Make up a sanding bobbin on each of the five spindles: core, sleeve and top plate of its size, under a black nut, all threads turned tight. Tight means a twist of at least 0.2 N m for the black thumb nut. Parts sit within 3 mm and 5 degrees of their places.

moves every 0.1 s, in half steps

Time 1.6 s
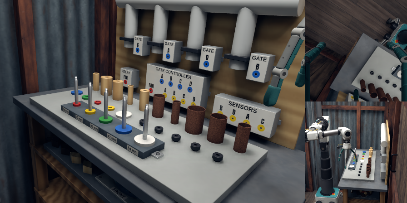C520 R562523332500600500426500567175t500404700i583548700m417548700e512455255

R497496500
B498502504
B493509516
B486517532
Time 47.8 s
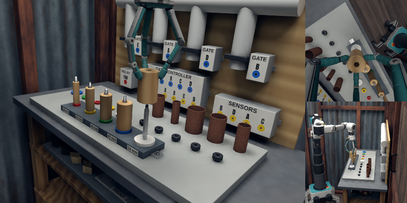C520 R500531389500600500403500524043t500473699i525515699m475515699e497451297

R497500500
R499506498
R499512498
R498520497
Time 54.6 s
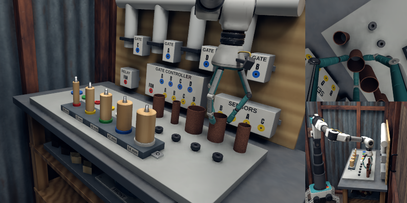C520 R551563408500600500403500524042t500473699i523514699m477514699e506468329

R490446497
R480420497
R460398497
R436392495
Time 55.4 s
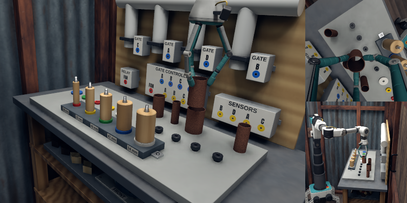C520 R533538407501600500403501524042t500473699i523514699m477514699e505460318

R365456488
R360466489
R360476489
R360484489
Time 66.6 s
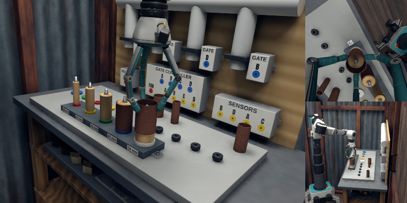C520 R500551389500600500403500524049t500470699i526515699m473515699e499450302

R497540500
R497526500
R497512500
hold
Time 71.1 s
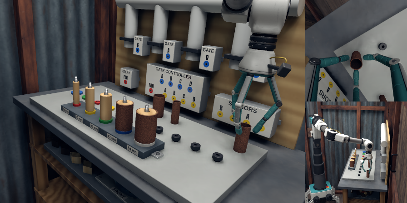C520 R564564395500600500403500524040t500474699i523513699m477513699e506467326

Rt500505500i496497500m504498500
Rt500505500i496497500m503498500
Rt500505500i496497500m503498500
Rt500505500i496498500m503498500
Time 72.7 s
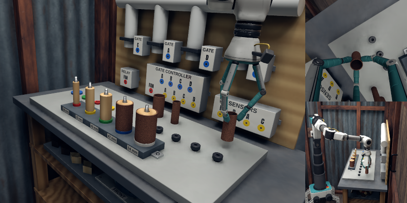C520 R553557399501600500403501524028t500481699i518510699m482511699e506463321

R369450542
R366452541
R368454543
R366458541
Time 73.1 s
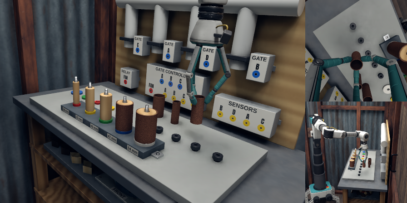C520 R532549406501600500403501524028t500481699i518510699m482511699e505461318

R365460542
R365462542
R365462542
R365464542
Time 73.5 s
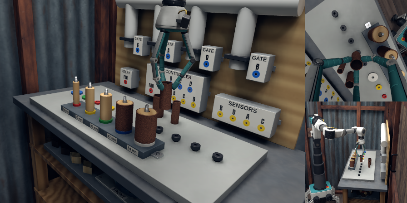C520 R510543413501600500403501524028t500481699i518510699m482511699e506463321

R365464542e508518548
R365464542e507518557
R366464544e505518568
R363468544e505524574
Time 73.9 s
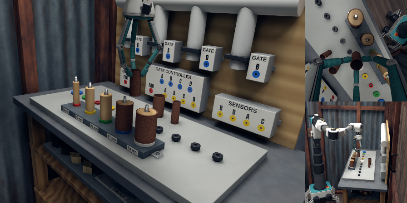C520 R488538421501600500403501524028t500481699i518510699m482511699e507466331

R363468544
R368472540
R380474536
R401480531
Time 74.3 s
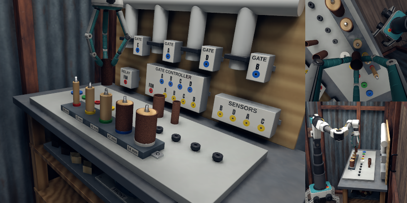C520 R466533428501600500403501524028t500481699i518510699m482511699e506471347

R423484524
R446490515t500508498m514491495
R468496506
R482498503
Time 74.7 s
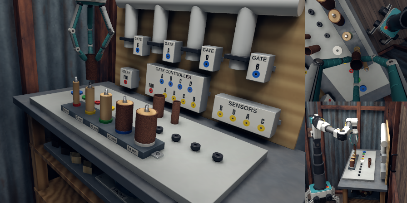C520 R456531431500600500403501524028t500481699i517510699m482511699e505474356

hold
hold
hold
hold
R496508495
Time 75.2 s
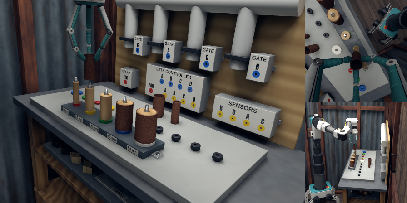C520 R455532432500600500403500524028t500481699i517510699m482511699e505474357

R495520494
R495530494
R498532497
R499530498
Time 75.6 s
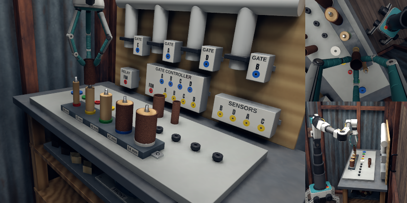C520 R455536431500600500403500524028t500481699i517510699m482511699e505475356

R499528498
R498536497m515493495
R496546498
R497562500t500505499i491495497m510495497
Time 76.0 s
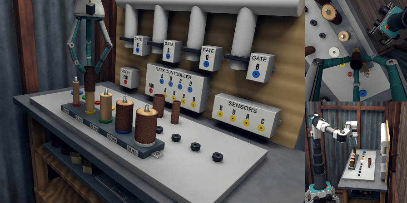C520 R455542431500600500403500524028t500481699i518510699m482511699e505477355

R497572500
R497570500
R498558497
R496540498
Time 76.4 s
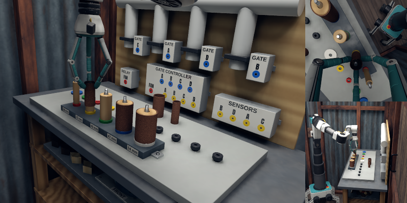C520 R455554431500600500403500524028t500480699i518510699m482511699e504482354

R496526498
hold
hold
hold
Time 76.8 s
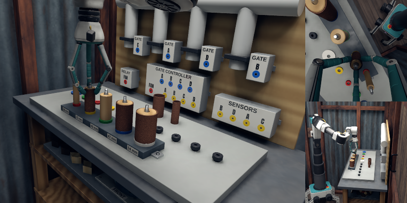C520 R455557431500600500403500524028t500480699i518510699m482511699e504483354

hold
hold
Rt500503499i495498498m505497498
R499494498t500499500i500500501m500500501
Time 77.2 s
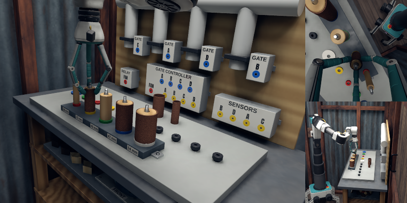C520 R455557431500600500403500524029t500480699i518510699m482511699e504483354

R499484498i501500500m499501500e504486495
R499472498t500498500i501501500m499501500
R507450502t500498500i502501499m498501499
R522434506t500497500i502501500m498501500
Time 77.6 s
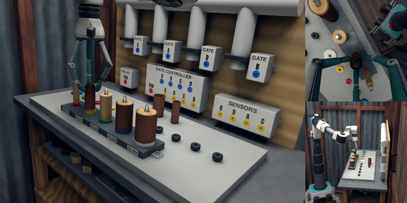C520 R455555431500600500403500524032t500478699i519511699m480512699e504481354

R553434515t500492500i507504500m493504500
R584448523t500490500i508505500m492504500
R609472529i507504500
R619494534
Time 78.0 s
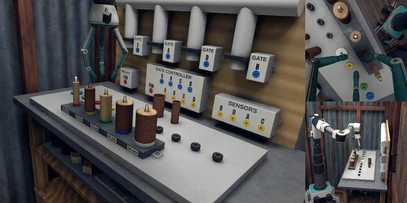C520 R467545434500600500403500524052t500468699i528516699m472516699e505476351

R622512534
R620522536
R619530534
R615532532
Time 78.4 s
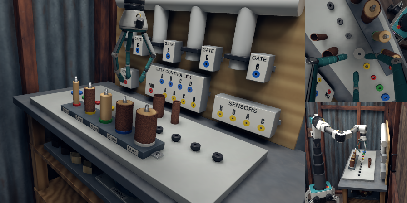C520 R488548441499600500403500524054t500467699i529516699m471516699e505476351

R606532529e498502514
R595526524
R574520520
R556512516
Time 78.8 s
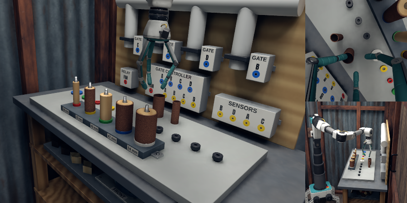C520 R504553445499600499403499524054t500467699i529516699m471516699e505477353

R534506510
R518500504
hold
hold
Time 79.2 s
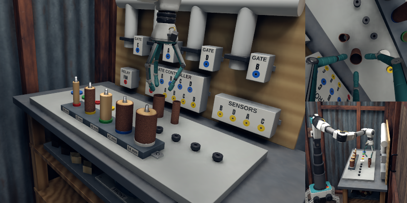C520 R510554447500600500403500524054t500467699i529516699m471516699e505477354

R497498500
hold
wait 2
R496512498
R496528498
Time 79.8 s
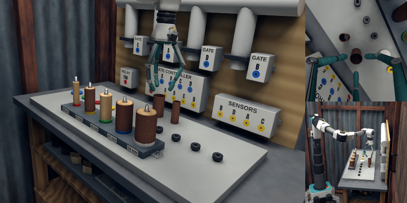C520 R510555447500600500403500524054t500467699i529516699m471516699e505477355

R496544498
R497546500
R497536500
R497522500
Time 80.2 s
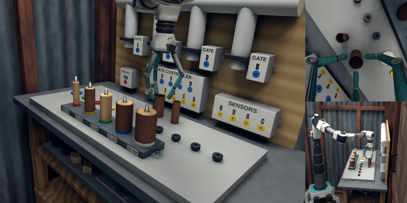C520 R510563447500600500403500524054t500467699i529516699m471516699e504480355

R498510497
hold
hold
hold
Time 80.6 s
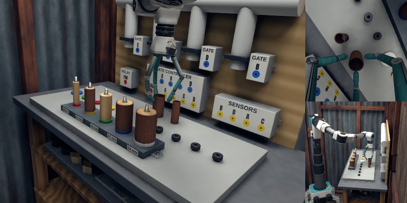C520 R510564447500600500403500524054t500467699i529516699m471516699e504481355

hold
Rt500505500i496498500m504498500
hold
Rt500505500i496498500
Rt500505500i496498500m504498500
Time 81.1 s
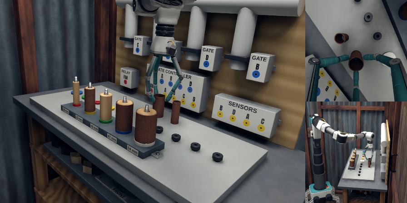C520 R510564447500600500403500524044t500472699i524514699m475515699e504481355

Rt500505500i496498500
Rt500505500i496498500m503498500
Rt500505500i496498500m503498500
Rt500501500i499499500m501499500
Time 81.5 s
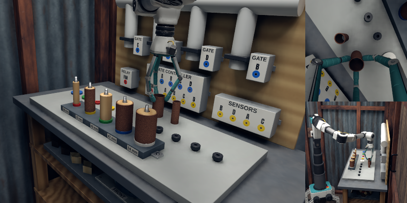C520 R510564447500600500403500524037t500477700i522513700m477513699e504480355

Rt500505498i494496498m506496498
R497498500t500509497i488492496m512493496
Rt500511497i486491496m514492496
Ri487492496
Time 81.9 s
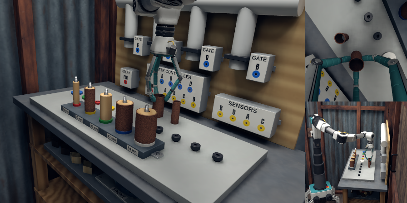C520 R510564447500600500403500524035t500478699i520512699m478513699e504481355

R496492498
R495482496
R490464493
R479444485
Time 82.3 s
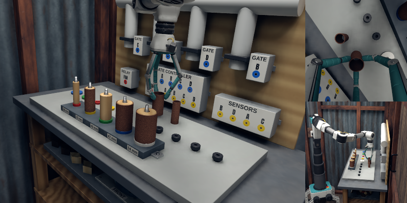C520 R510562446500600500403500524035t500478699i520512699m478513699e504480354

R464426474
R448416464
R434414451
R423418445
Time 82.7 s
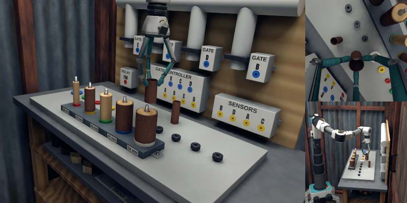C520 R501548440501600500403501524035t500478699i520512699m478513699e506475349

R418424439
R414430437
R410436435
R407444432
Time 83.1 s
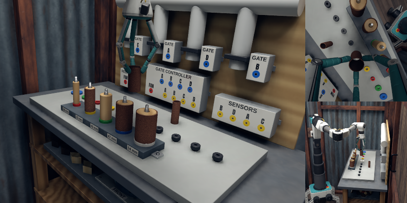C520 R487537430501600501403501524035t500478699i520512699m478513699e507471341

R409454433
R417464437
R426478447
R443486460
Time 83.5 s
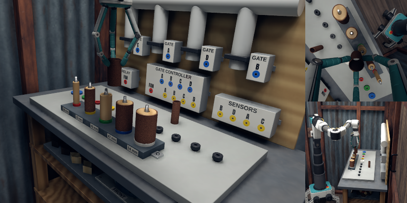C520 R474532420501600501403501524035t500478699i520512699m478513699e507467336

R460494472
R475498483
R486500491
hold
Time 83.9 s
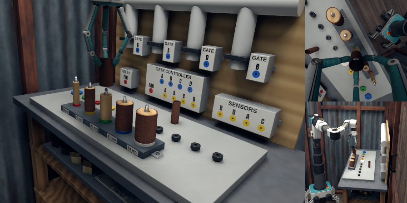C520 R470532417500600500403500524035t500478699i520512699m478513699e507467334

hold
hold
R498508497
R498520497
R498530497i486493496
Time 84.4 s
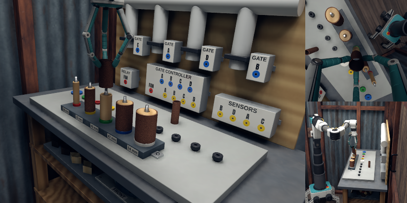C520 R470533417500600500403500524035t500478699i520512699m478513699e507467334

R498530497
R497528500
R497528500
R497536500
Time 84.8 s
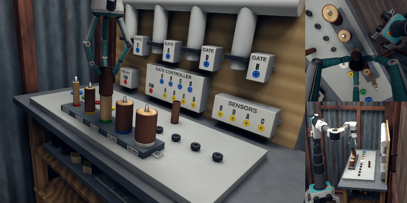C520 R470538417500600500403500524035t500478699i520513699m478513699e507468334

R497546500
R496562498
R499570498i487492496m514493496
R498568497
